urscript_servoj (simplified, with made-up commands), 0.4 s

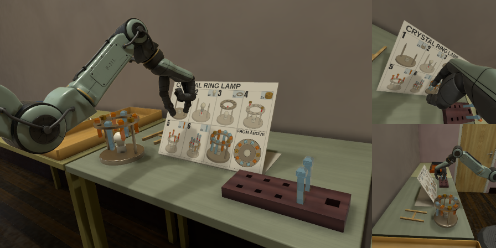R joints -16 40 85 -17 -92 17, 771 146 193, -1 -6 -100, 99 -15 0, 13, tips 19 34 148, 21 79 150, 8 53 90, -13 48 79. Torso joints 630. Base. Camera 297 -530 397, 56 77 -29, 79 -61 -9
servoj([-0.2739, 0.6989, 1.4891, -0.2973, -1.6058, 0.3051])
rq_move(226)
set_thumb([0.019, 0.034, 0.148])
set_index([0.021, 0.079, 0.150])
set_middle([0.008, 0.053, 0.090])
set_ring([-0.013, 0.048, 0.079])
set_torso([0.630])
set_base([0.000, 0.000, 0.0000])

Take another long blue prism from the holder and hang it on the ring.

servoj([-0.1301, 0.6768, 1.4995, -0.2639, -1.5764, 0.4809])
set_thumb([0.020, 0.034, 0.148])
set_index([0.020, 0.079, 0.150])
set_middle([0.008, 0.052, 0.089])
set_base([0.000, 0.000, 0.0004])
